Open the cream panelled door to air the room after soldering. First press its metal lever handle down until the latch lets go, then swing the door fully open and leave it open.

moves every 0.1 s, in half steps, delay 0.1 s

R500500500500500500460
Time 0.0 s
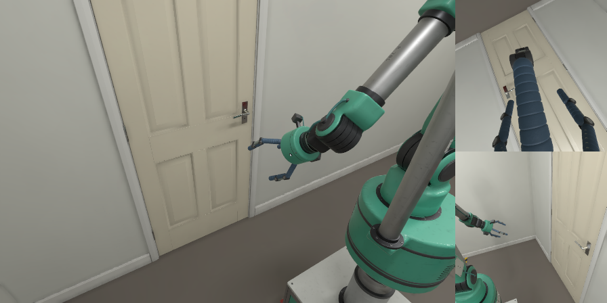C532 R532618424454566560431516429128e651478408

R499500507499502502460
R499502520497504503460
R497504544494510508460
R494508569488516514467
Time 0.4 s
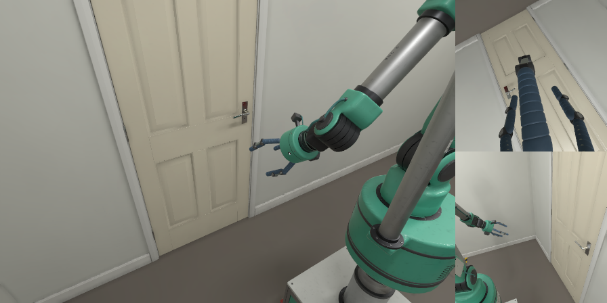C532 R531619427454566560430514431091e651479408

R493510591483520517500
R493512604480524517500
R494512610479528516500
R492514611477528515500
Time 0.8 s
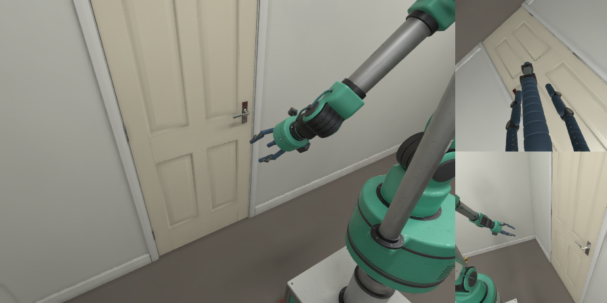C532 R530621446456569558419498441071e652479409

R494510610476528513500
R494512610476528513500
R492512609477530512500
R493512607477530509500
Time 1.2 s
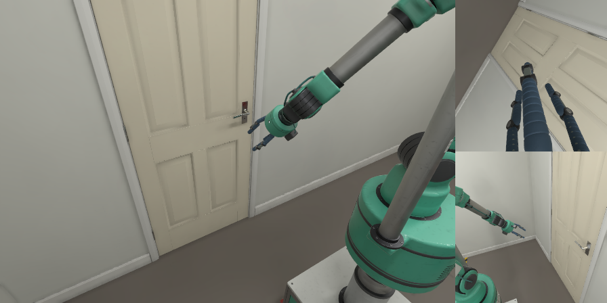C532 R528624468460575553410481460071e648480411

R493512607478532508500
R491510607478532508500
R492512606478532508500
R492512606481532507500
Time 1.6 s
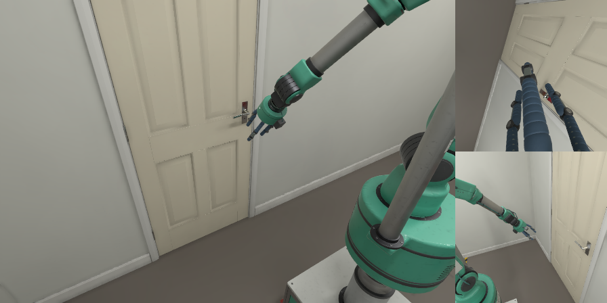C532 R526627490467582547405471485071e638479418

R493512607481532507500
R492512609481534507500
R494512610482534506500
R492512609484534507500
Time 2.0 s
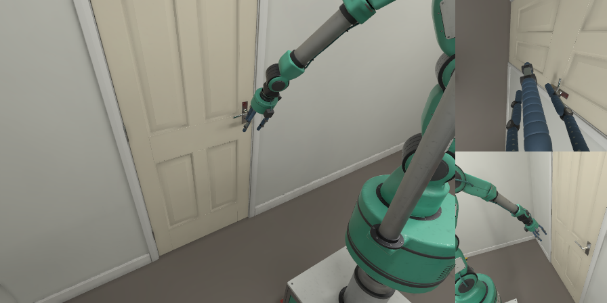C532 R524630512474587541407466512071e626480429

R491510610485536508500
R492512611488536508500
R492514611489534509500
R493512614492534512500
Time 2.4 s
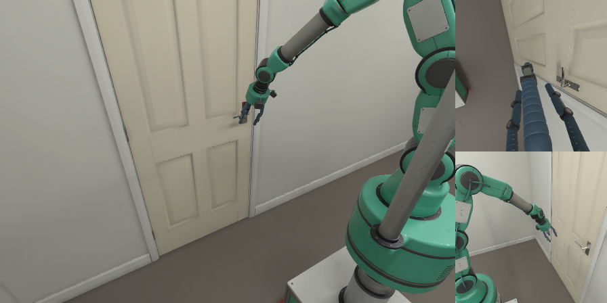C532 R523632532478590537413465536071e616484443

R491510613494534513500
R491512610494534513500
R491512613494536513500
R493512614496536515500
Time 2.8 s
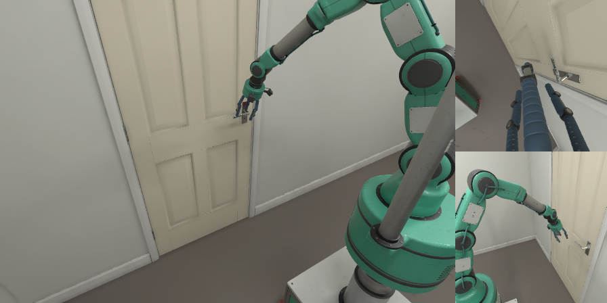C532 R521635558480591536431461560071e609491457

R491512607496532515500
R492510596496530515500
R494508576497524510500
R494504550499516507500
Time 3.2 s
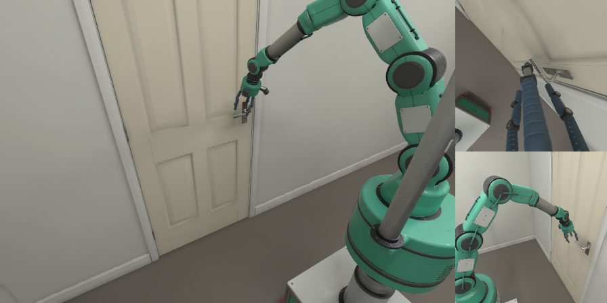C532 R519638580479591536450459576071e604500471

R498500527500508503500
hold
hold
R500500497502500501500
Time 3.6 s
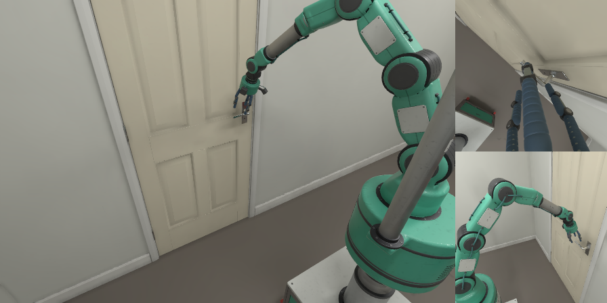C532 R518638585479591536455458579071e603503475

hold
R500500500
R497506503
R494518508
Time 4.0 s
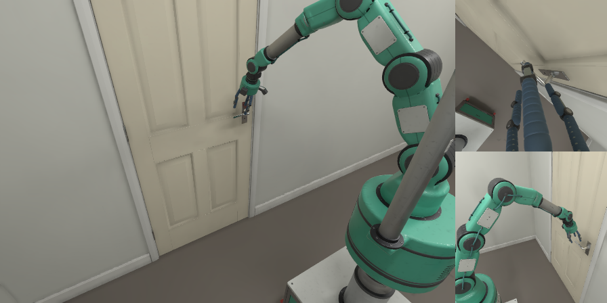C532 R518638585479591537455458579071e603503475

R489542517
R484562525
R481572529
R481566529500500500460
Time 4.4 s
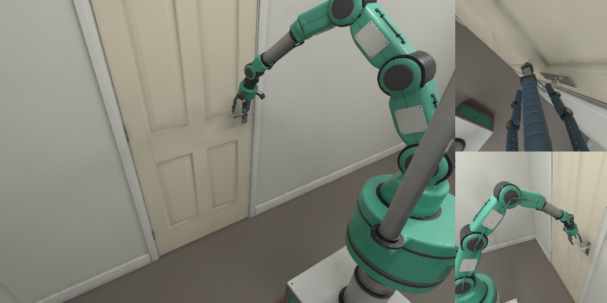C532 R516648589479591536455458579071e599508480

R488550521502500501460
R493534515502500501460
R496518507
hold
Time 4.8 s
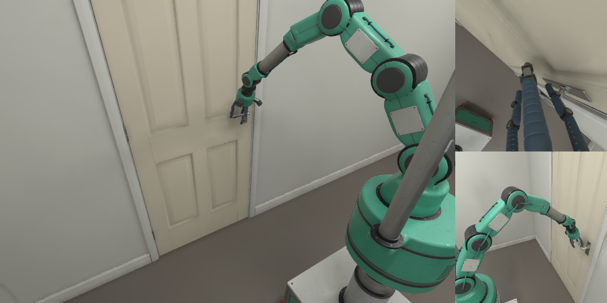C532 R513658593479591537456458579068e595515486

R500502500500500500460
R504502495500500500460
R507504495
hold
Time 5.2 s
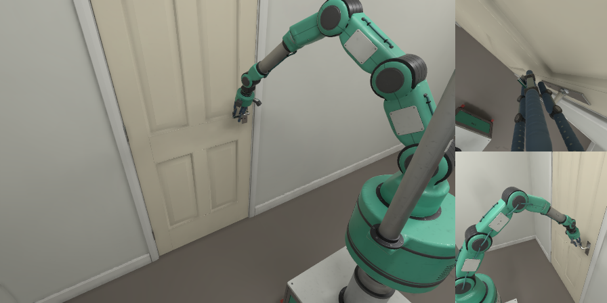C532 R512658594478590537456457579032e594516486

R507510495502498491500
R511518493507498482500
R512526495512498473500
R515532497514498468500
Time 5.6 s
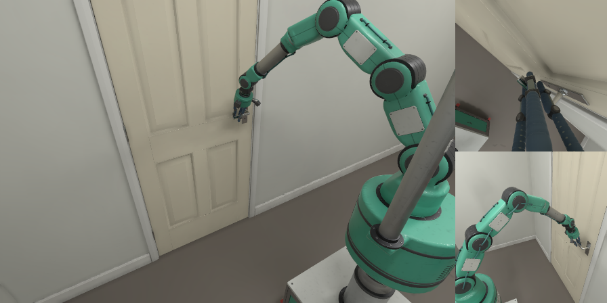C532 R512658594482590540455457578025e593517486

R517536499515498463500
R518538500517498462500
R521536500517496462500
R523536501515496463500
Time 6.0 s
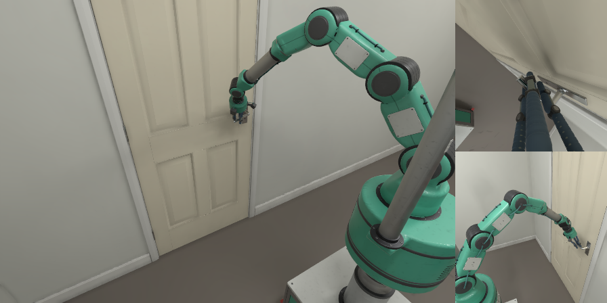C532 R513663595503586551446458573026e584523484

R526534504515498463500
R527534505517498462500
R527532505514498465500
R525528508512496471500
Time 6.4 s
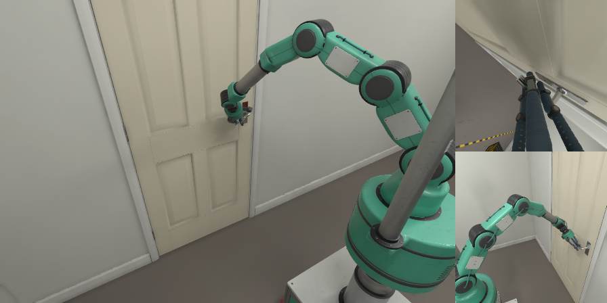C532 R516667595523575562436463568025e574532483

R522522508508496478500
R519518506502498486500
hold
hold
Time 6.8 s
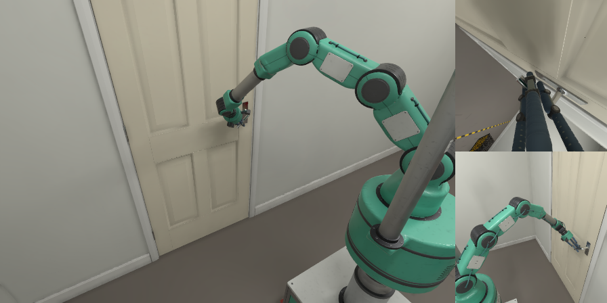C532 R518669596532566568431467565025e569538483

R513512503
R517512496
R522512487498500496500
R530512468498504496500
R537512450497508495500
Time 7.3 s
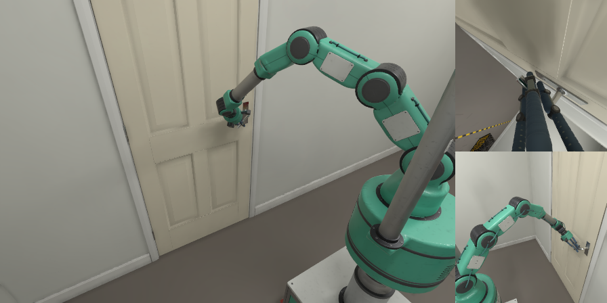C532 R518669595533566567432467566025e569538483

R542510426496512499500
R545510410493516502500
R542506397492516506500
R539504392492518509500
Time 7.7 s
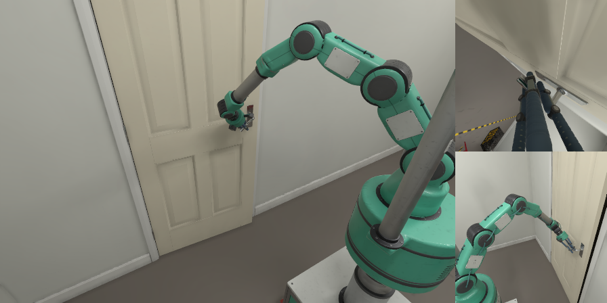C532 R524669581537568563439466572025e571532477

R535502388492518512500
R530502390493518515500
R526500389493518518500
R521498389492518519500
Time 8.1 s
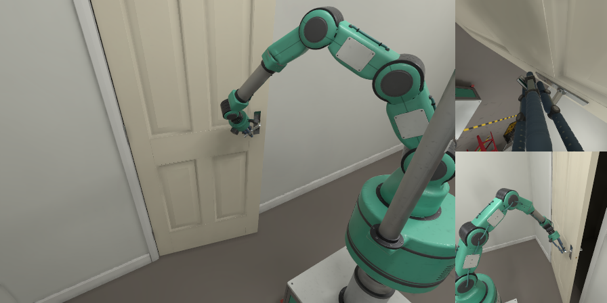C532 R528668561537574556452464580025e575521467

R516496388492518519500
R512494387493518520500
R509492387495518522500
R505492386496518523500
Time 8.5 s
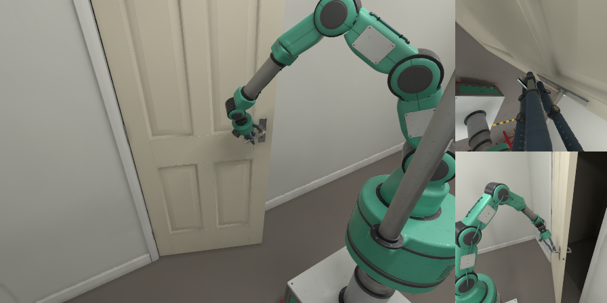C532 R530665535531582547472460587025e582510455

R502492386496518523500
R499492387496516523500
R496490387498516521500
R493492387499518520500
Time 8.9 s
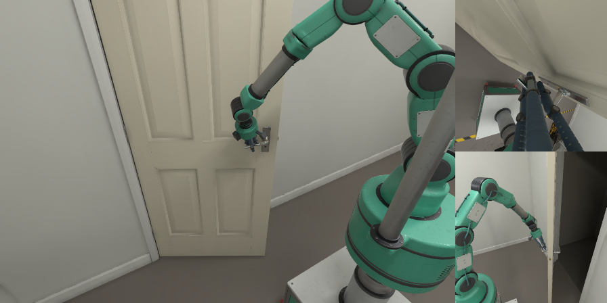C532 R528662512520588543492458590025e590502443

R489492386499518517500
R486492389500516516500
R484494392501516514500
R484494398501516511500
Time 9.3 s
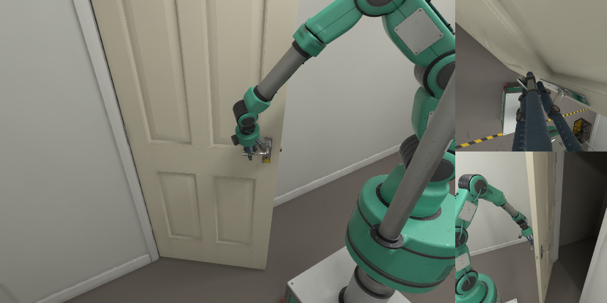C532 R524659490513590541512457590025e595497432

R486498412499512507500
R491502430497510503500
R498504453
R503504471498502499539
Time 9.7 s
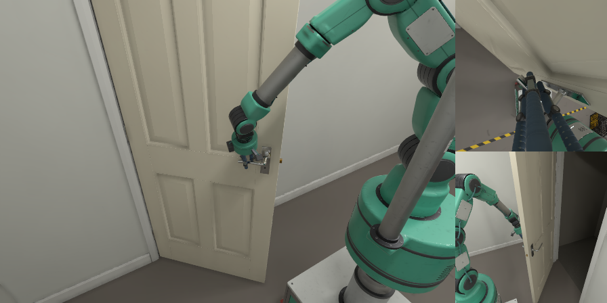C532 R519658472511591541525457587025e595496424

R509504484
hold
R508502496
hold
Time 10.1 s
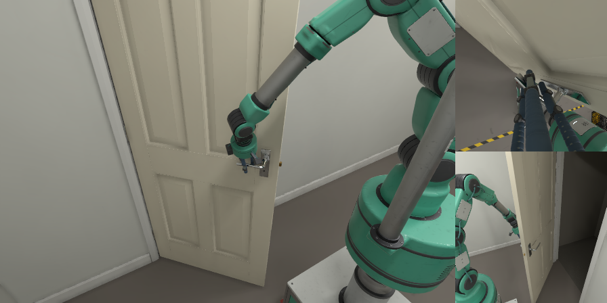C532 R519658468512591541527458587035e594496422

hold
hold
hold
R497484495
R494464485
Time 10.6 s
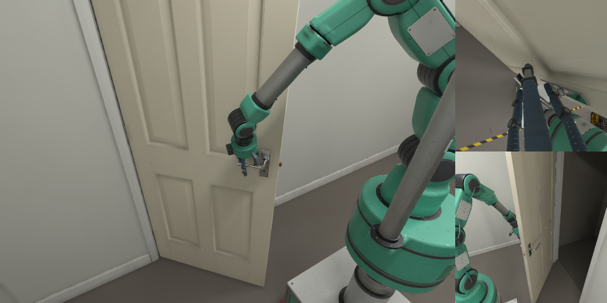C532 R519658468512591540525458587064e594496422

R499438467496500502500
R514424452493500505460
R542428441489500509460
R571448434488498514460
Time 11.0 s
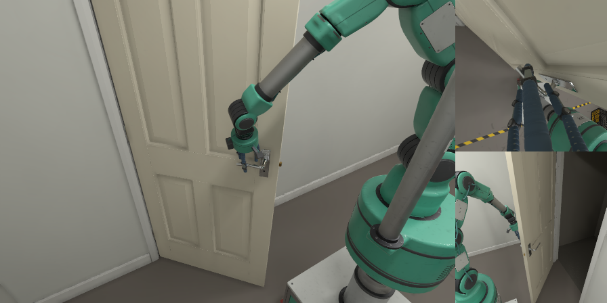C532 R519648462510592539526460588064e603491419

R590466440487498515500
R602474447487498515460
R609482461486498514460
R613486475483498514475
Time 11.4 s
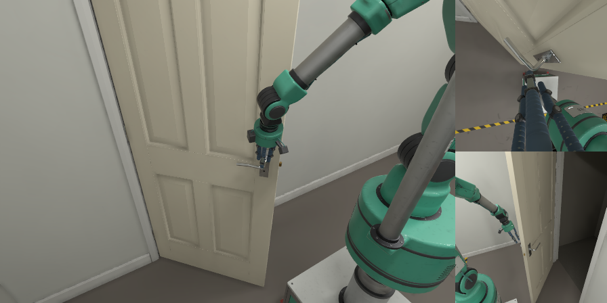C532 R536639450499595531528470591025e629481414

R615490495480498512500
R612494513478498510500
R596496532481500507500
R580498542482500506500
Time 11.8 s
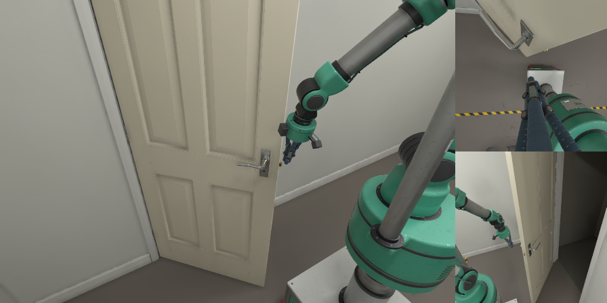C532 R559637448489598519528485595002e658478410

R565500547482500503500e522494480
R553502555482500503500e500498487
R543500560485498503500e485500496
R538502564485498503500e474502506
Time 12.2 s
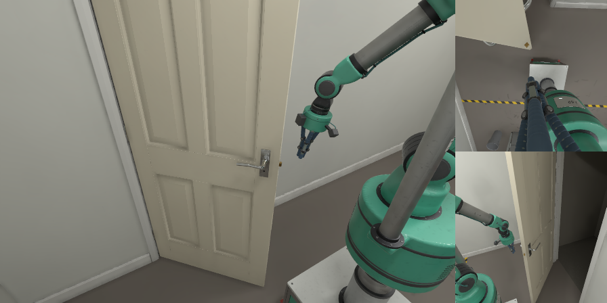C532 R573636457484599505528500596002e666477405

R530500570482498503500
R521502581481500504500
R508502590479500506500
R490500596477498509500
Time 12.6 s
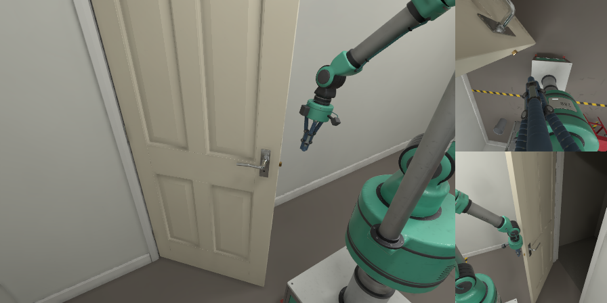C532 R579637471480598491527514595002e658478410

R463500600475498508500
R434500591477498509500
R412500567479498509500
R395500534481500510500
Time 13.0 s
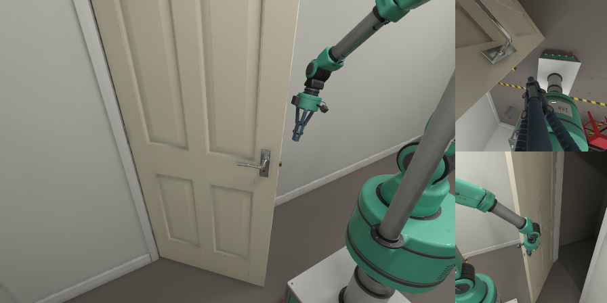C532 R572636491475593473524533591002e642481432

R393500506483500511500
R406498478487500512500
R431496460490502512500
R458496457494502508500
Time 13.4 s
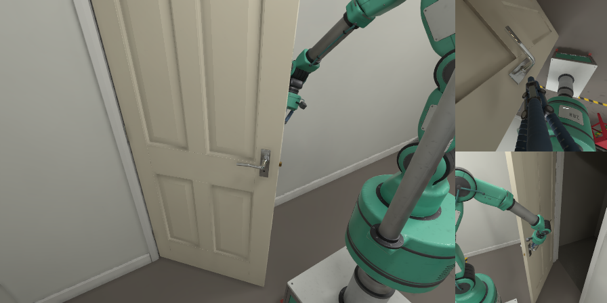C532 R554637495471588462521544587002e630486446

R478498455497504503500
R483500449498506499500
R480498434498510496500
R470498415497512495500
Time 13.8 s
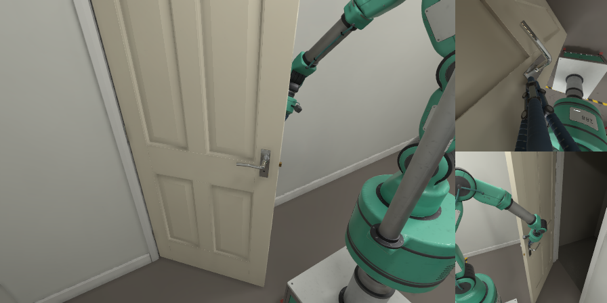C532 R545636485467586460522548585002e630485443

R463498401497514495500
R457498396497516495500
R453500395497516495500
R449500396495516496500
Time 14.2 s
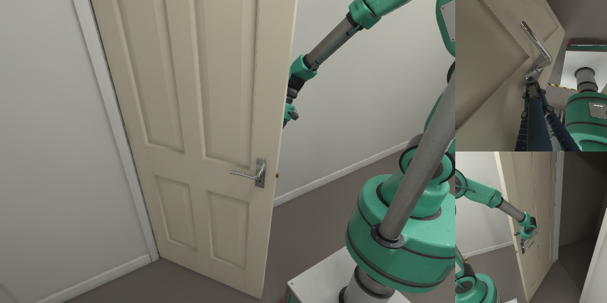C532 R538636466467587462532548582002e631483433

R446500397495518496500
R442498398494518495500
R438498400494516495500
R434498402494516495500
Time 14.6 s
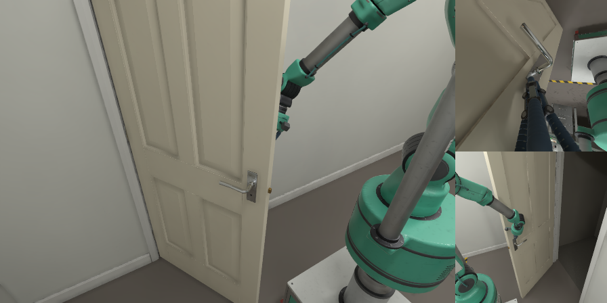C532 R528636447466587465543547577002e631482425

R429498404494518498500
R428498408494518498500
R426498411493518496500
R420500414493518496500
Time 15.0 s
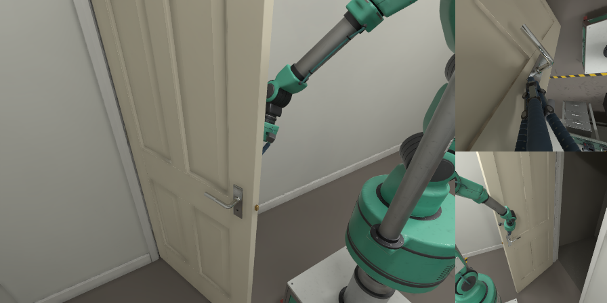C532 R513636424466588467555548569002e625482420

R416498416493518496500
R415498418493516496500
R411498422494516498500
R407498427494518498500
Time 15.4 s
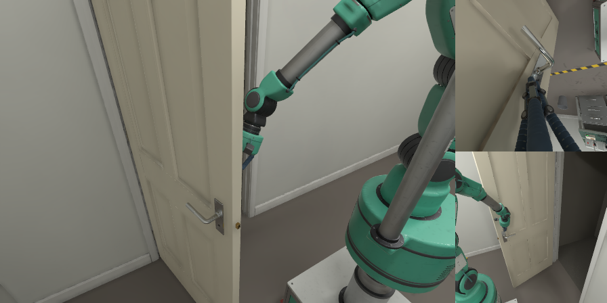C532 R497636406465588467565548559002e615484416

R406498428493518496500
R405498433491518498500
R405498438493518499500
R410498445493516499500
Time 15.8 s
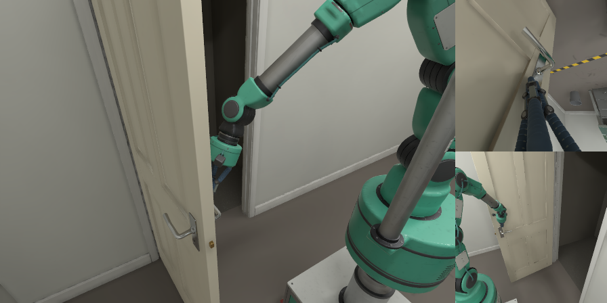C532 R478636391464588469574548548002e601488412

R415498452493514499500
R420500458493514499500
R425498465494514500500
R431498468496512499500
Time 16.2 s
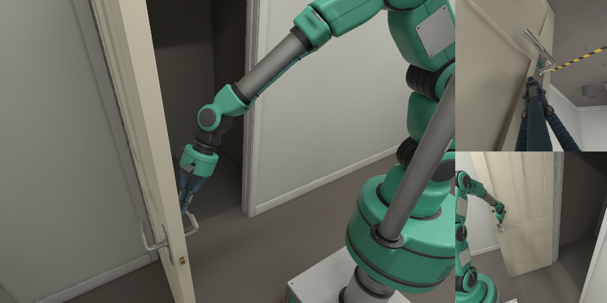C532 R460636380462587469579548538002e589493407

R437500473496510499500
R443500478497510500500
R450500481496508502500
R456496484496508502500
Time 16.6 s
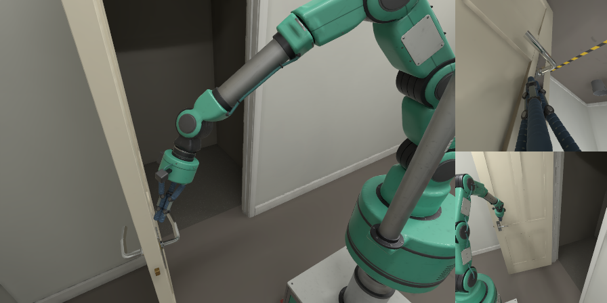C532 R447636374461587470583547530002e580498404

R463498487497506500500
R471498488497506500500
R480500493
hold
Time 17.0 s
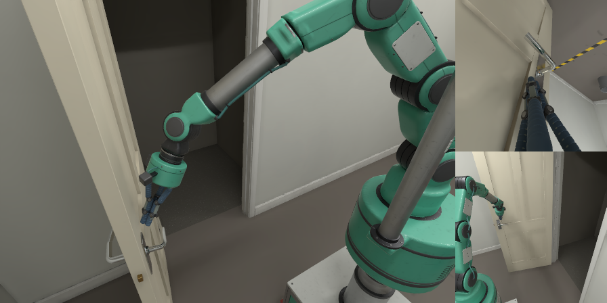C532 R440636371460586470584548526002e575502403

hold
hold
hold
hold
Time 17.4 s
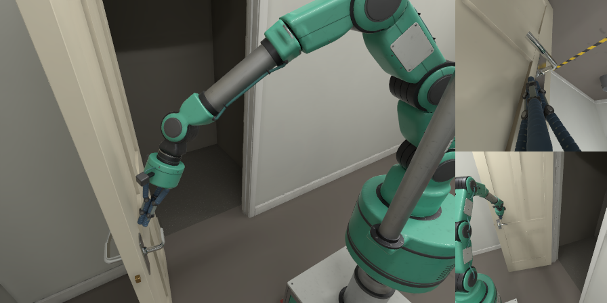C532 R438636371459586469584548524002e574502403

R512496505503500500500
R527490515506500500500
R549482529508502499500
R569478540510502498540
